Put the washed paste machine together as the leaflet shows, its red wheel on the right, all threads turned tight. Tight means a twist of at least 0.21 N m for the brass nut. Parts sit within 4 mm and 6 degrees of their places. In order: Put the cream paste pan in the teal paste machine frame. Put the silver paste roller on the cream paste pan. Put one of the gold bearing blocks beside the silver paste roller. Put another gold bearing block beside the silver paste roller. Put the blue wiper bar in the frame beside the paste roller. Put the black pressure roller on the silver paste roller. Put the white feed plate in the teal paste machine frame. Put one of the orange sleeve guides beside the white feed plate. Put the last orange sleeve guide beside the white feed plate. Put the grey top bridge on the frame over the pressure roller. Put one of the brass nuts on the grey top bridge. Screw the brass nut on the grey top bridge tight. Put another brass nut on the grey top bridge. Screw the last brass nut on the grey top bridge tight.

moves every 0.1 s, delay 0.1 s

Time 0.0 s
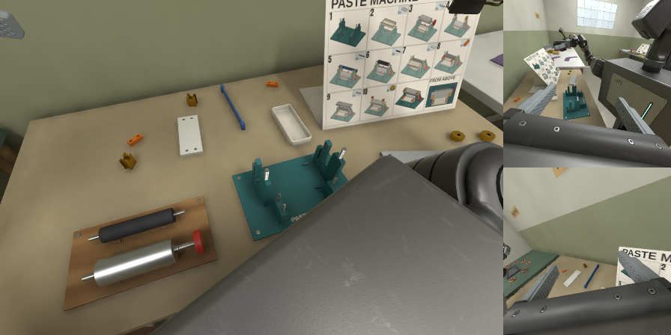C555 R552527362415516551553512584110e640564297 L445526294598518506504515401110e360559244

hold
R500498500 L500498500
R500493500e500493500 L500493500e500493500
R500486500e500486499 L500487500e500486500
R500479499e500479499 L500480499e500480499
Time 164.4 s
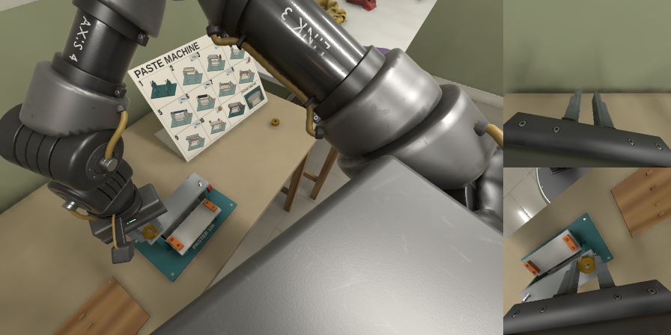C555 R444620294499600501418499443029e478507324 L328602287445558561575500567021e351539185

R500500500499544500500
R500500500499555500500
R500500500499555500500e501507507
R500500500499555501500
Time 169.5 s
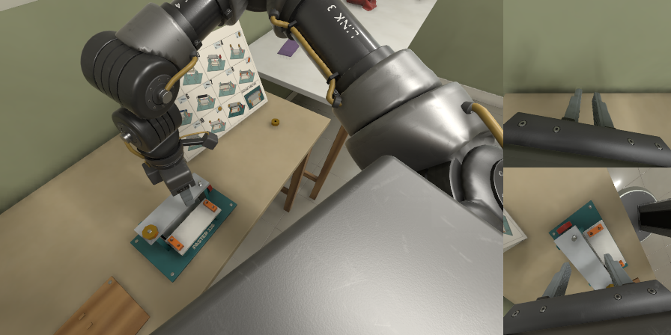C555 R461614318499600500558501419062e504519355 L328602287445558561575500567021e351539185

R532505545500487499500
R532505546500486500500e548504517
R532505546500485500500e548503514
R532505545501484500500e544504510
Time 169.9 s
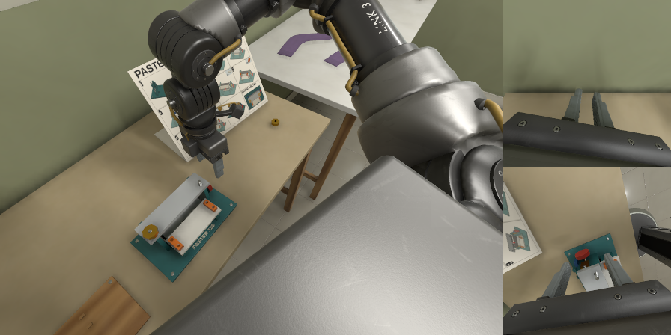C555 R474616337499600499573500431062e524522364 L328602287445558561575500567021e351539185

R532507546501484500500e544507509
R532508545501485500500e540507506
R532508546500485499500
R532508546500485499500
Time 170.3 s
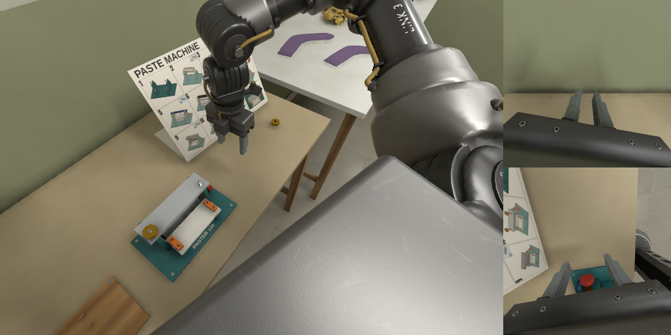C555 R487618356499600500586501449062e542524368 L328602287445558561575500567021e351539185

R532508546501485500500
R532509545501485500500
R531509545501486500500e524504499
R531511545501487500500e520505499
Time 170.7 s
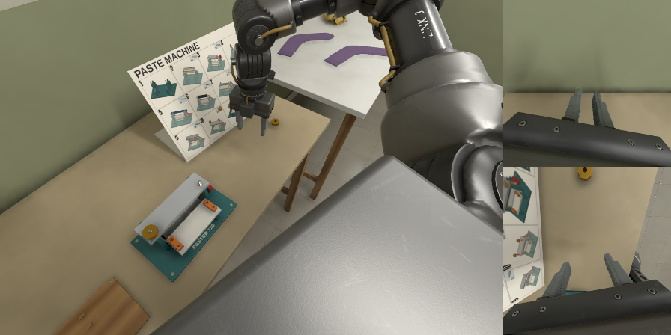C555 R500622375499600499595500468062e556528369 L328602287445558561575500567021e351539185

R531511546501487500500e518514501
R531513545500488500500e515519502
R530515544500489500500e510519502
R528519540501491500500e506519502
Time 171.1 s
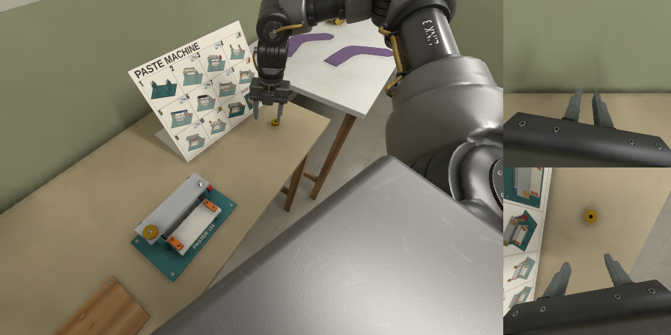C555 R512627394499600499599500486062e563533369 L328602287445558561575500567021e351539185

R523520534501493500500e499519503
R515521522
R506519510
R501512503
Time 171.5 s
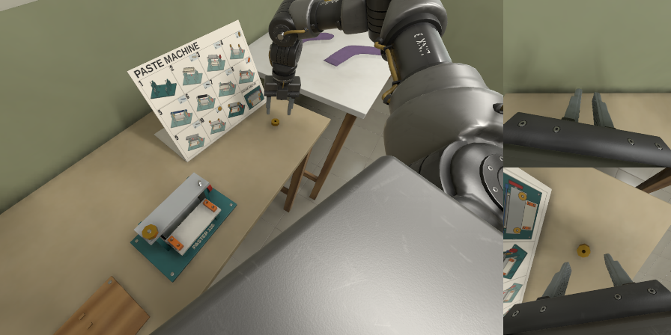C555 R522635407500600499600500496062e564540370 L328602287445558561575500567021e351539185

hold
hold
hold
hold
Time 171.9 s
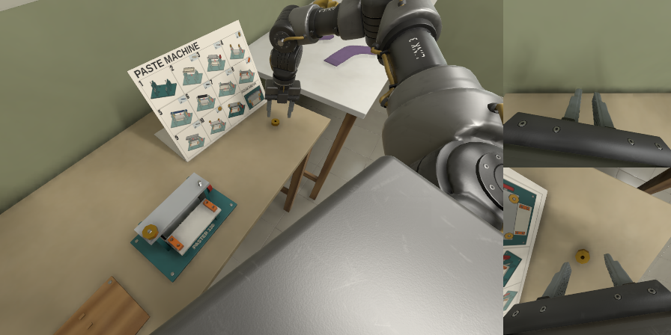C555 R523638408500600499600500496062e563542371 L328602287445558561575500567021e351539185

hold
hold
R499499499
hold
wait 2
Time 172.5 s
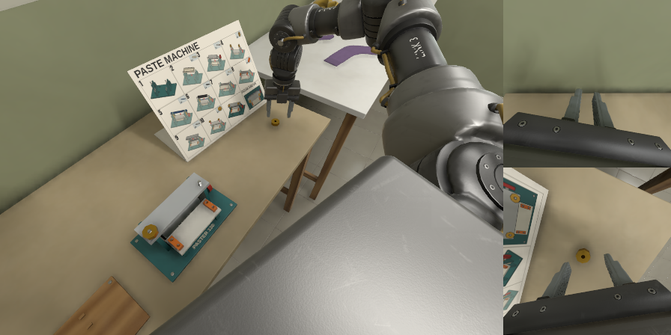C555 R522637408499600500600501496062e563541371 L328602287445558561575500567021e351539185

R497506501500499500500
R495512501500499499477
R495517501
R496519501
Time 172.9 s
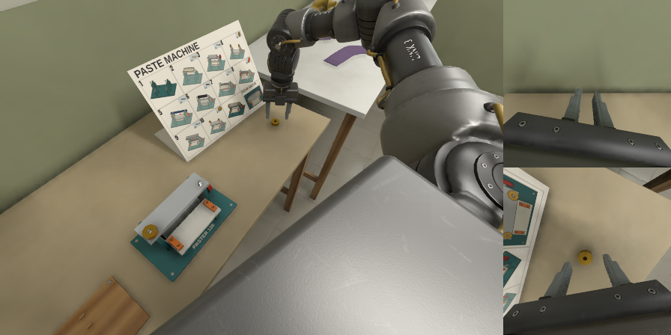C555 R521641408500600500600500497051e561543371 L328602287445558561575500567021e351539185

R498516500
R500512500
R500507500501499500500
R500503500
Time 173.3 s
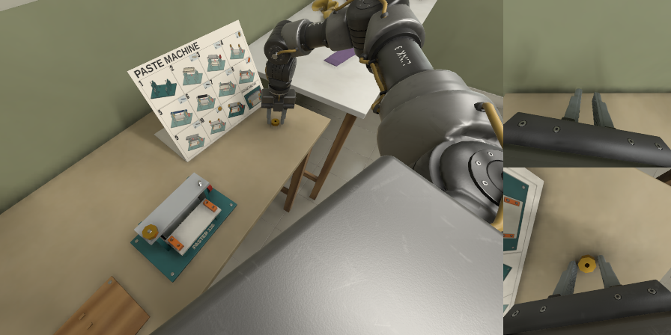C555 R520647409500600500600499497039e559547371 L328602287445558561575500567021e351539185

hold
R500499500500500500461
hold
hold
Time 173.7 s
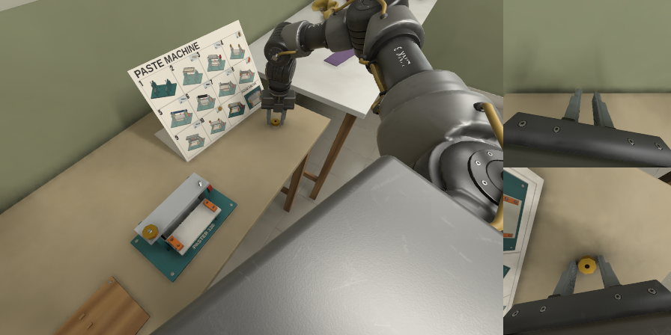C555 R520647409501600500600499497037e559547372 L328602287445558561575500567021e351539185

hold
hold
hold
R500490499
R499478497
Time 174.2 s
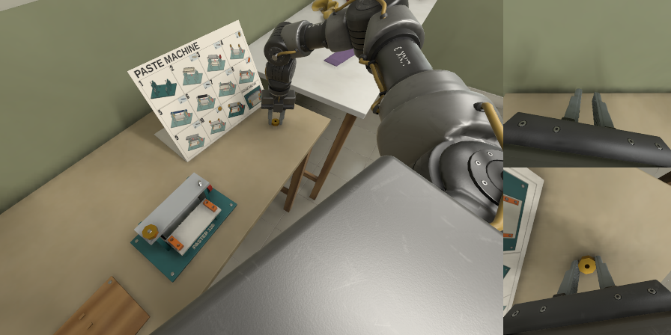C555 R520647409501600500600499497029e559547372 L328602287445558561575500567021e351539185

R493466489500498500500
R486461478500495500500
R479463468500492500500
R474467461499489500500
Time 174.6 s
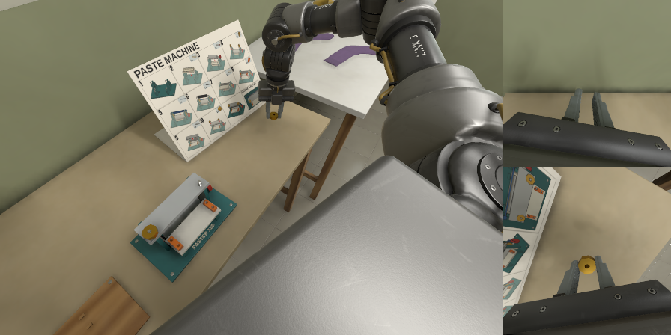C555 R517635404500600501600500501029e562540371 L328602287445558561575500567021e351539185

R472473457499487500500
R471477455499486500500
R470480453499485500500
R469482452499484500500e479484499
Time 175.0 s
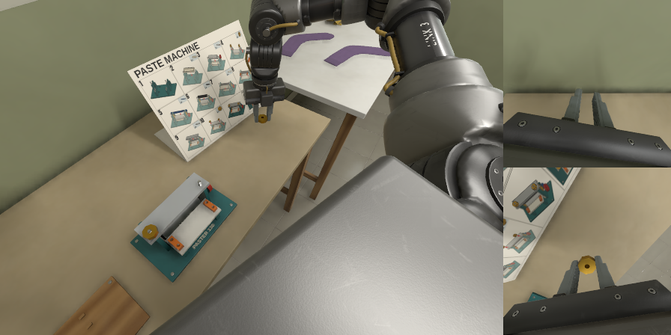C555 R505622385500600501598500520029e561533370 L328602287445558561575500567021e351539185

R468484451499483500500e472481498
R468486452499483500500e468476496
R468487452499483500500e465478495
R468488451499483500500e462483494
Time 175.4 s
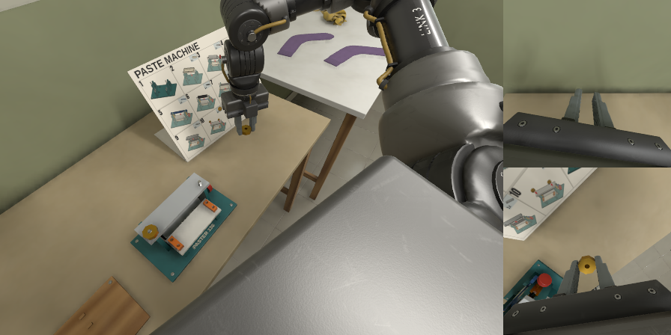C555 R492616366500600500590500543029e551526369 L328602287445558561575500567021e351539185

R469490451499484500500e461487493
R469492451499485500500
R468493451499485500500
R468494451499487500500
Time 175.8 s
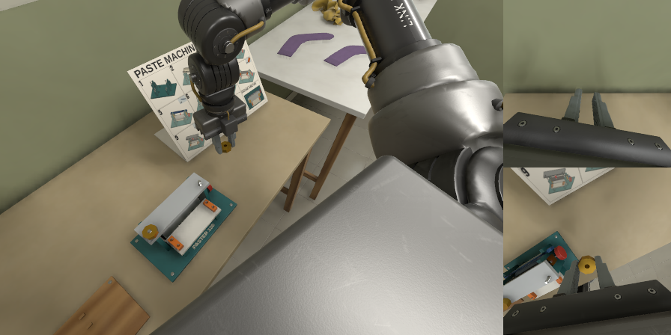C555 R480612345500600500579500562029e534519366 L328602287445558561575500567021e351539185

R470497454500489500500
R474501459500491500500
R482506472499494501500e471501489
R490510484499497501500
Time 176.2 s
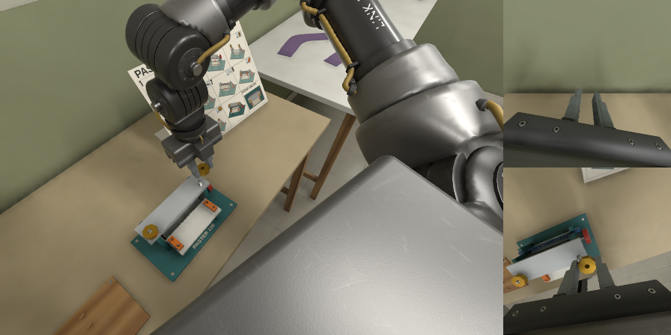C555 R469611329501600500569499572029e516517360 L328602287445558561575500567021e351539185

R497508494
hold
hold
hold
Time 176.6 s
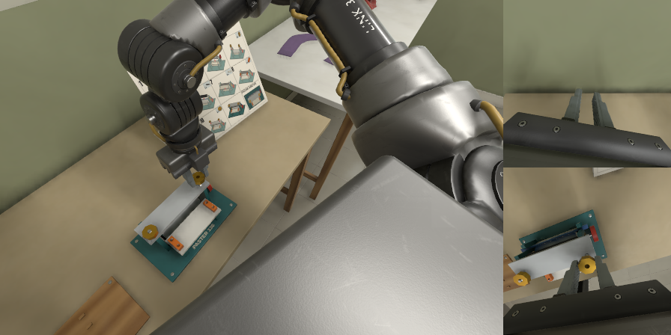C555 R466614325500600499567501574029e511519358 L328602287445558561575500567021e351539185

hold
R500500501
R499500501501500500500
R499501501
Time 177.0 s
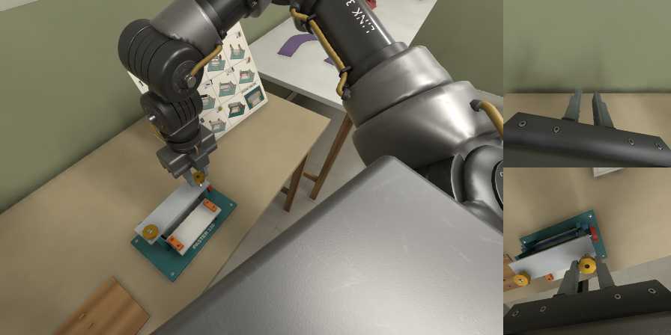C555 R466614325500600499567501574029e511519359 L328602287445558561575500567021e351539185

R499502501501500499500
R500504501501500499500
R500504500501500500500
R500505500
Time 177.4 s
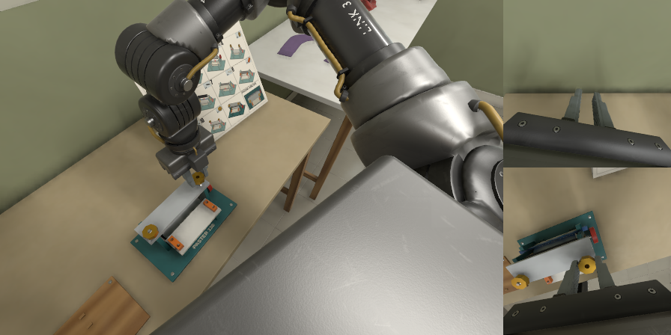C555 R466615325501600501567499574029e510519358 L328602287445558561575500567021e351539185

R500505500
R500505500
R500505500
R500505500
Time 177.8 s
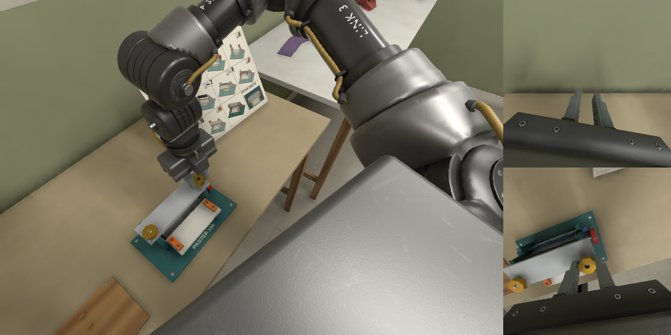C555 R466617325500600501567499574029e509521358 L328602287445558561575500567021e351539185

R500506500
hold
R500500500
hold
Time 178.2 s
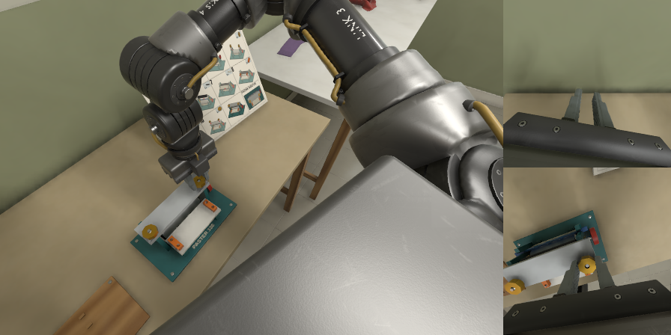C555 R466619325500600501567499574029e508522359 L328602287445557561575500567021e351539185

hold
hold
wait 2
R500500500500522500500
R500500500500545501500
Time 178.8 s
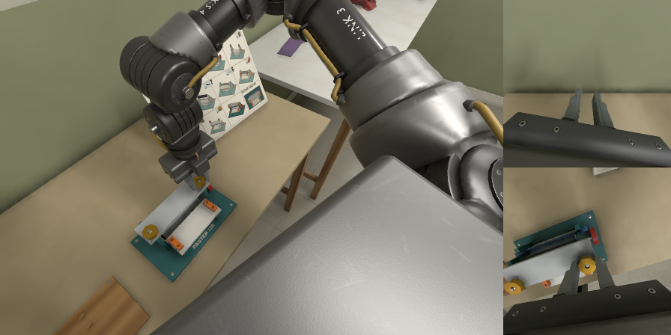C555 R466619325500600501567499574029e508522359 L328602287445558561575500567021e351539185

R500500500500556501500
R499500500500557501500e500503501
R499500500500557501500
R499500500501556501500
